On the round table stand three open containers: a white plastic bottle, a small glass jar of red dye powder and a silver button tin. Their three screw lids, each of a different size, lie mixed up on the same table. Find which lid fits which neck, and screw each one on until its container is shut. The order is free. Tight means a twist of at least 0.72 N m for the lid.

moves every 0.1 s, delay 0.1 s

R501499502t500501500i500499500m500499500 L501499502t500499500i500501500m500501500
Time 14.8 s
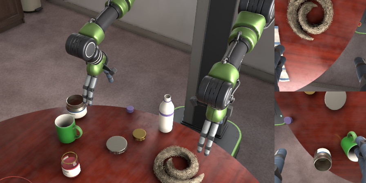C540 R464690481500600500449500414126t500425646i512574647m488574647e497604536 L559690424500600500551500586126t500575645i512426647m488426647e592604479

R502500502500502500500t500509500i500491500m500491500 L500501504500499502500t500491500i500509500m500509500
R504503503500506500500t500512500i500488500m500488500 L498504508501497506500t500488500i500512500m500512500
R507507505499513501500t500511500i500489500m500489500 L496511516502494512500t500489500i500511500m500511500
R511513508499520501500t500510499i500490499m500490499 L493517525503490519500t500489500i500511500m500511500
R515518511499529501500t500511500i500489500m500489500 L491523536504486527500t500489500i500511500m500511500
R519522514499536501500t500511500i500489500m500489500 L490526546504482535500t500489500i500511500m500511500
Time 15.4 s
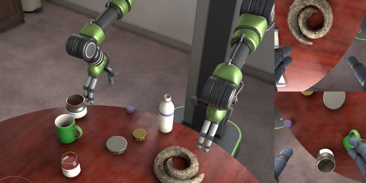C540 R465692481500600500443500418106t500437646i512561647m488561647e498606538 L558692427493600501548502588107t500563646i512438647m488438647e595608483

R521524516499541501500t500512500i500488500m500488500 L491527554504480539500t500497500i500499500m500499500
R522525518499543501500t500511500i500489500m500489500 L492526560503478542500t500491500i500507500m500507500
R523524519499544500500t500511500i500489500m500489500 L492523563501476542500t500497500i500504500m500504500
R523524519499544500500t500511500i500488500m500488500 L491521565500475542500t500496500i500504500m500504500
R524523519499544500500t500512500i500488500m500488500 L490519565499473541500t500497500i500502500m500502500
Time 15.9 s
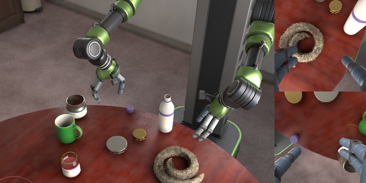C540 R473701487497600500409497459070t500456646i512543647m488543647e502615549 L552703447445584497518515597081t500549646i512451647m488451647e613625507

R524522519500545499500t500505499i500496499m500496499 L487517564499471540500t500484499i500511500m500511500
R524521520500545499500t500516497i500488498m500488498 L485514562498469538500t500500499i500500499m500500499
R524521520499545499500t500504499i500497499m500497499 L483512559498468535500i500499500m500499500
R524521520499544499500t500513497i500489498m500489498 L484509554498468530500t500508500i500496500m500496500
R524520520499544499500t500496501i500502501m500502501 L485506549499469526500
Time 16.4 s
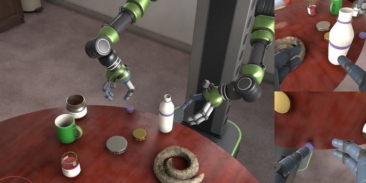C540 R482710494498600501402498517039t500472644i512529646m488529646e511624564 L546708470417546469473515595073t500544645i512454647m488454647e625631536

R523518519499542499500 L489504541500472520500
R521517517499539499500t500493502 L491503534501477515500
R517513514499531499500 L494503525501482510500
R513510511499524499500 L496502518501488507500
R508506507499515500500 L498502511501492504500
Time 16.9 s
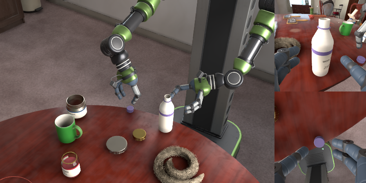C540 R490717501500600501425499566044t500469645i512530646m488530646e521629579 L540709485423523440439503579078t500548645i512453647m488453647e634630544

R505503504
hold
hold
hold
hold
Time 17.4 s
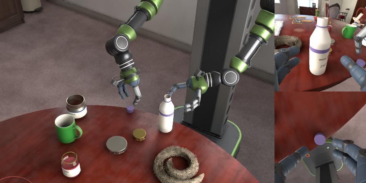C540 R492719502500600500434500575045t500468645i512530647m488530647e524630582 L540709487427521435434500575078t500548645i512453647m488453647e635630543

hold
hold
L501499501
R501499501 L501499502
hold
hold
L500499501
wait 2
R500509500t500501500i500499500m500499500 L494501494
